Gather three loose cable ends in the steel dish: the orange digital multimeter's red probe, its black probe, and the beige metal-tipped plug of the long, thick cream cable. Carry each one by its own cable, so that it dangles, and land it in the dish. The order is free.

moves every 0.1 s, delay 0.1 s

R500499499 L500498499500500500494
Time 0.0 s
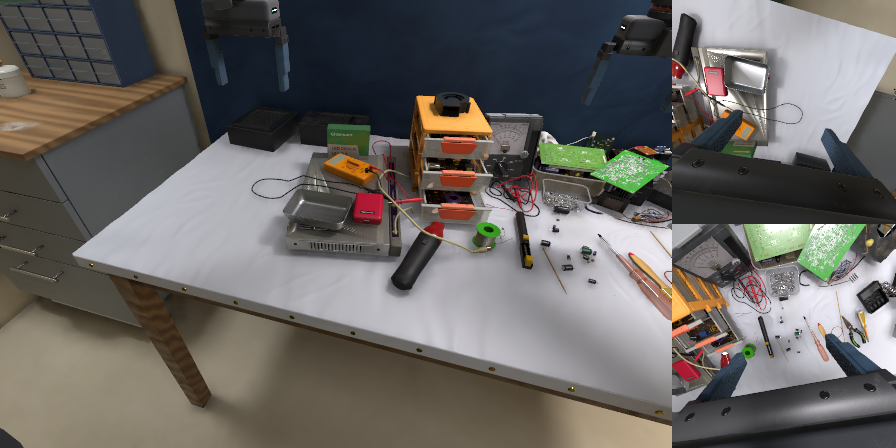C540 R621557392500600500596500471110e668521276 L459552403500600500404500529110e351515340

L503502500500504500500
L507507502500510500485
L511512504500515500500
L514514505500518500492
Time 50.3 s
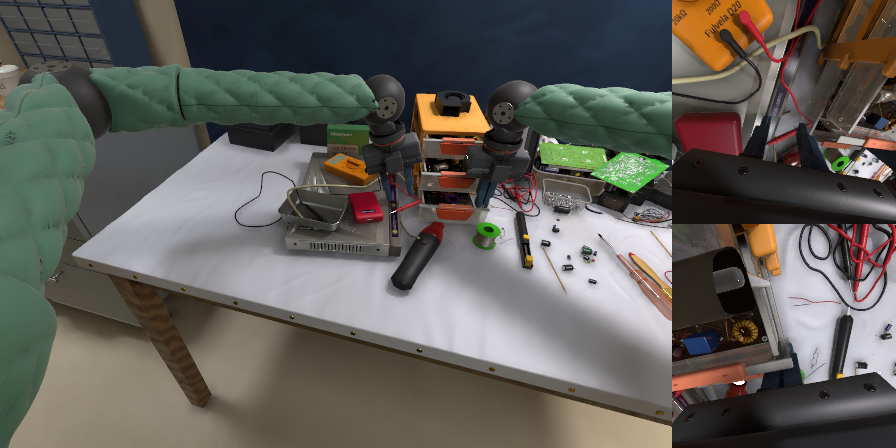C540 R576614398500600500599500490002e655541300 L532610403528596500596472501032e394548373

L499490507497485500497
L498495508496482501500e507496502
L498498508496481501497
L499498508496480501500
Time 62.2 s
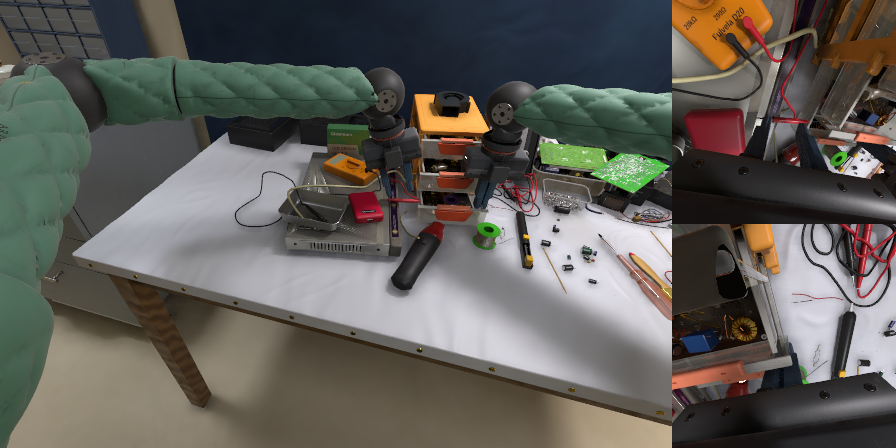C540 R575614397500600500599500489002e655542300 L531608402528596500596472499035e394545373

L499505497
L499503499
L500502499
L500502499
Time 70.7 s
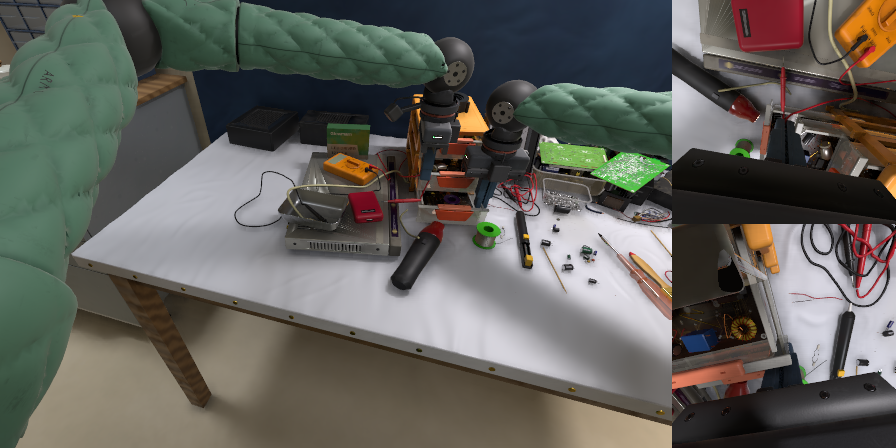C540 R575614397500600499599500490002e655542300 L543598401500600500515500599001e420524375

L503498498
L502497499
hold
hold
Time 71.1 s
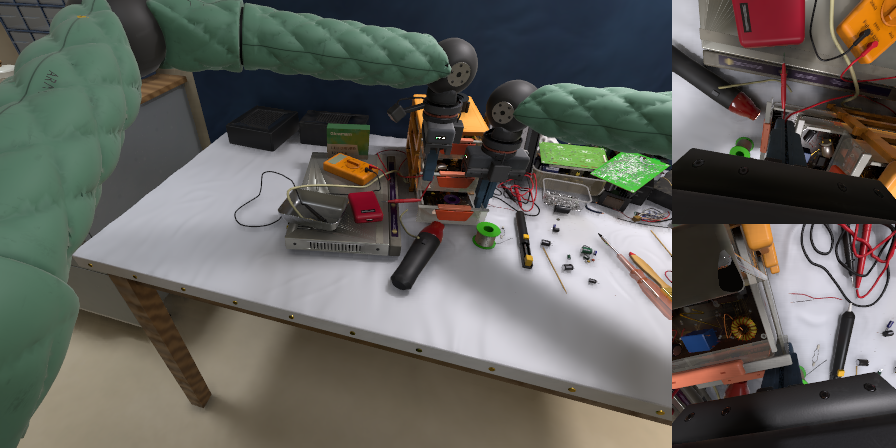C540 R575614397500600499599500490002e655542300 L544598400500600500515500599001e421524375

hold
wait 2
L499496499
L499495499
L499495499
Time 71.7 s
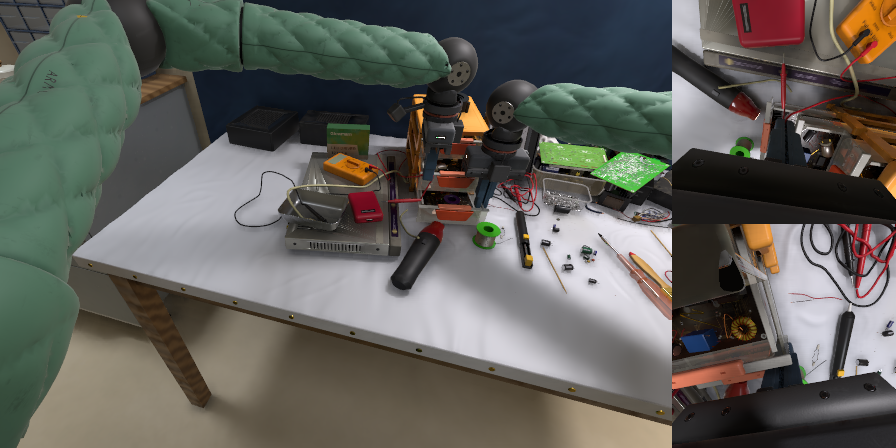C540 R575614397500600499599500490002e655542300 L544598400500600500515500599001e421524375

L499495499
L499495499
L499495499
L499495499
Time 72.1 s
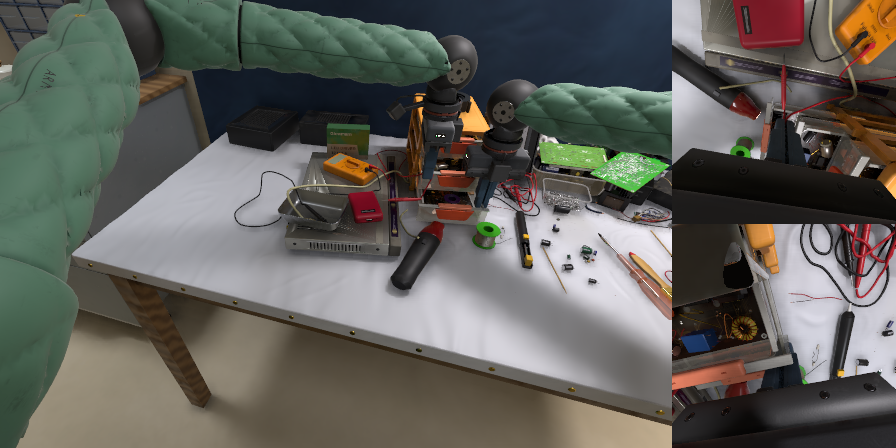C540 R575614397499600499599501490002e655542300 L544597400500600500515500599001e421523375

hold
hold
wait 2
L495500500
L490504500
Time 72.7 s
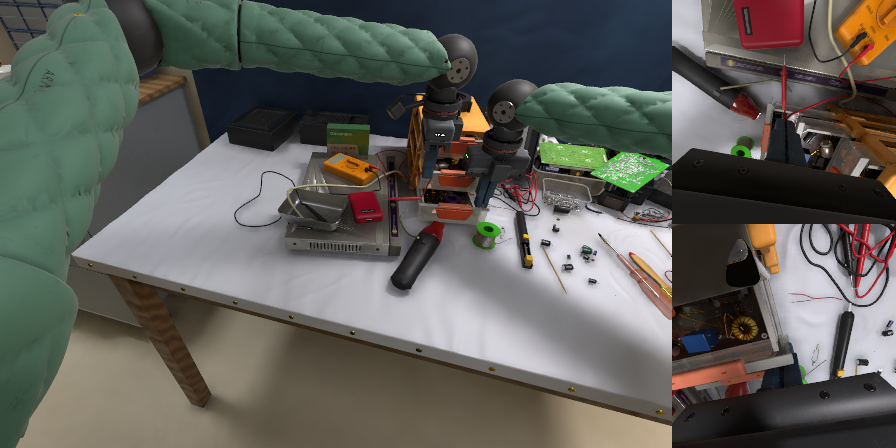C540 R575614397499600499599501489002e655542300 L544597400500600500515500599001e421523375

L485507501
L482508501e488508500
R501500499e495501506 L480509501500499498500e485510500
R502500499499500499500 L481509499500498496500e480512499
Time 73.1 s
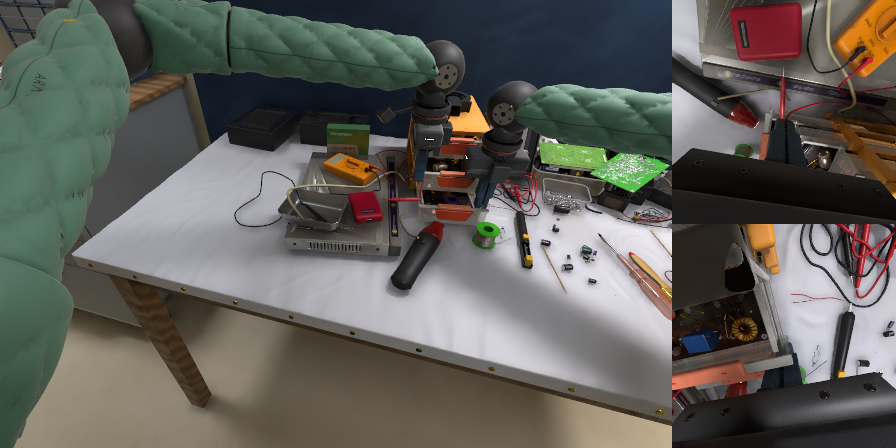C540 R575614397500600501599500489002e655542300 L539600401500600500515500599001e416525375

R502500500 L482510499499495492500e472517498
R502500500500500499500 L486510499499493487500
R503501500500499498500 L489509498500492484500
R504501500 L492508497500492483500
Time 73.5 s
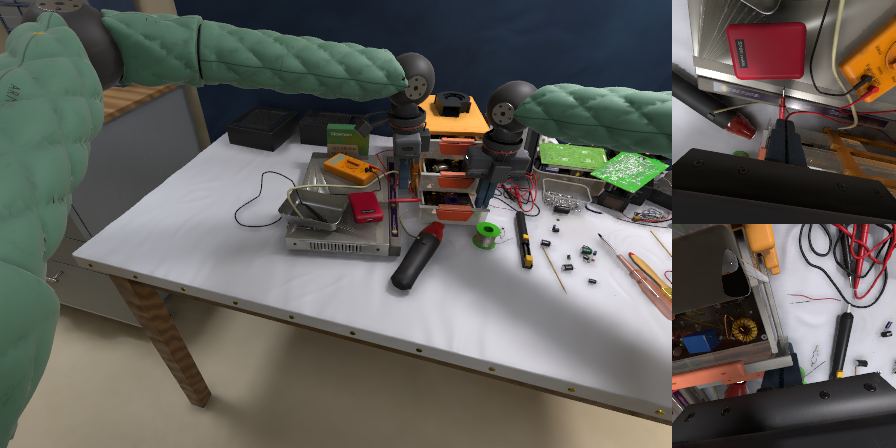C540 R576614397500600500599500490002e655541300 L532604401511599500509499600001e404530373

L494507497500491483500
L495507498499492484500
L496506498499493486500e474521493
L497504498500494488500e481515494
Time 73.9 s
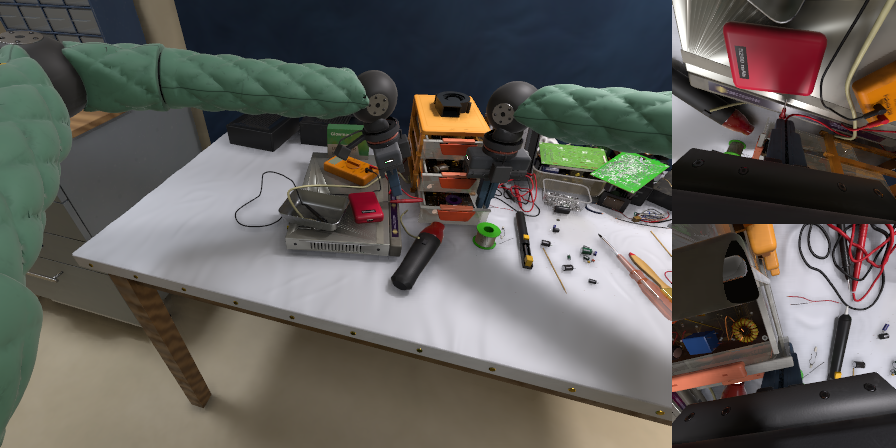C540 R576614397501600500600499491002e655541300 L529608400534594502496499600001e389539370

L498501498500496493500
R502501498
hold
hold
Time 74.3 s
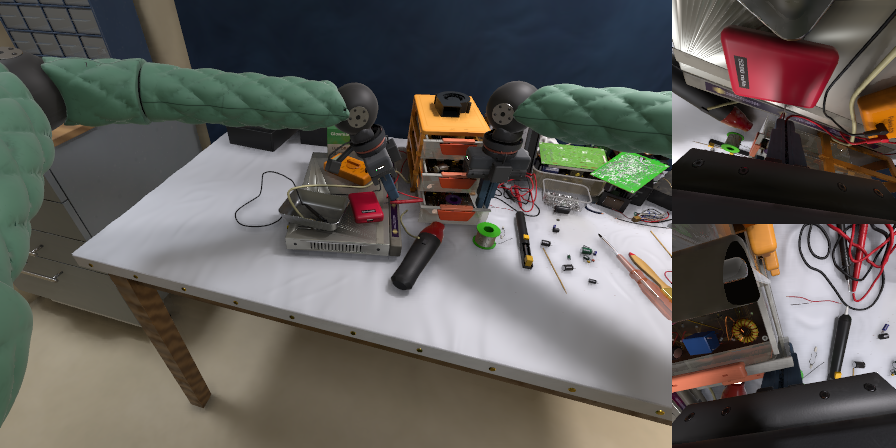C540 R577614397501600500600499491002e655541300 L528609400544590504490500600001e383542368

L501502499
L501505499
L501506499
L501503499
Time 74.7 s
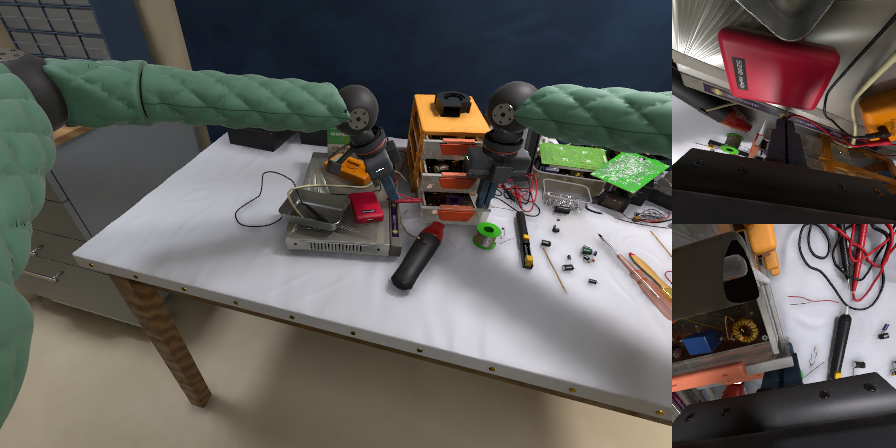C540 R577614397502600501600499491002e655541300 L528611400544590504491500600001e383543368

L501502499
L500502499
hold
hold
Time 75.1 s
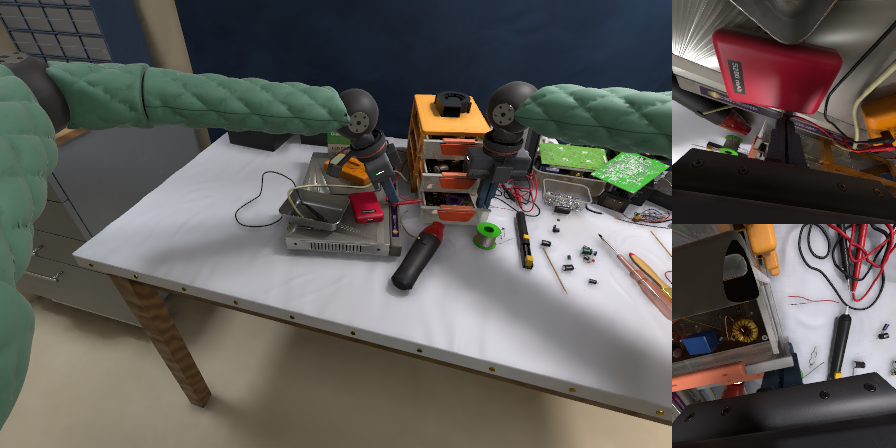C540 R577614397501600500600499491002e655541300 L529612400544590504491500600001e383543368

L500500499
L500499499
hold
hold
